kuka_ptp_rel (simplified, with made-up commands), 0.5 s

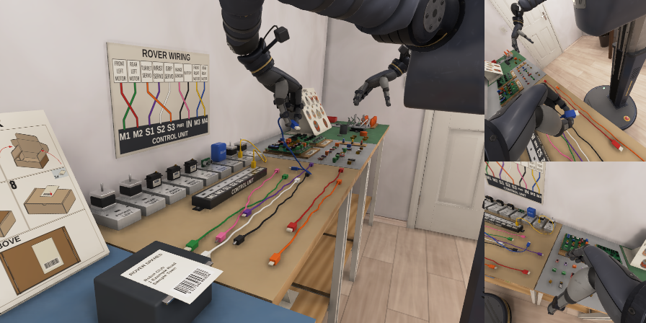R joints 85 82 -90 117 99 -46 13, 465 -277 247, -13 32 -94, 92 39 0, 96, tips 15 -12 123, 21 106 124, 4 106 125, -13 107 122, -28 104 102. L joints 8 96 -19 126 129 -67 -58, 288 287 233, -26 -3 -97, -8 100 0, 5, tips 15 -33 124, 16 -60 126, 7 -45 63, -10 -43 57, -22 -42 51. Torso joints 771. Base. Camera -299 825 335, 80 -54 -25, -55 -83 2

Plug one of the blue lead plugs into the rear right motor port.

R: PTP_REL {A1 0.02, A2 0.27, A3 0.04, A4 -0.01, A5 0.34, A6 -0.02, A7 -0.38}
L: PTP_REL {A1 23.28, A2 -30.85, A3 -5.99, A4 -7.03, A5 -31.11, A6 -11.01, A7 17.02}
L: GRIP(0.0)
L: SET_thumb({thumb_x 1.0, thumb_y -5.9, thumb_z -2.2})
L: SET_index({index_x 0.7, index_y 5.7, index_z -2.6})
L: SET_middle({middle_x -0.9, middle_y 0.2, middle_z 0.3})
